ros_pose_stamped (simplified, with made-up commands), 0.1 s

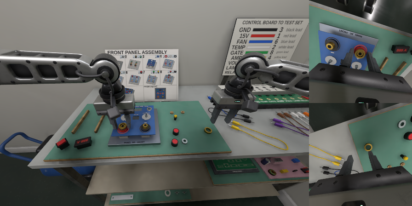R 398 -275 80, 0 0 -100, 4 100 0, 46. L 387 105 82, 0 0 -100, -4 100 0, 39. Base. Camera 127 -4 376, 80 -4 -60, -4 -100 0
right_pose: {position: {x: 0.3985, y: -0.2747, z: 0.0800}, orientation: {x: -0.018, y: -1.000, z: 0.001, w: 0.001}}
right_gripper: {position: 0.0464}
left_pose: {position: {x: 0.3871, y: 0.1051, z: 0.0817}, orientation: {x: -0.021, y: 1.000, z: 0.002, w: 0.000}}
left_gripper: {position: 0.0392}
base: {forward: 0.0000, left: 0.0000, turn_left: 0.000}

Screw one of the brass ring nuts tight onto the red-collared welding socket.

right_pose: {position: {x: 0.3983, y: -0.2749, z: 0.0796}, orientation: {x: -0.018, y: -1.000, z: 0.001, w: 0.001}}
left_pose: {position: {x: 0.3871, y: 0.1051, z: 0.0817}, orientation: {x: -0.258, y: 0.966, z: 0.002, w: 0.000}}
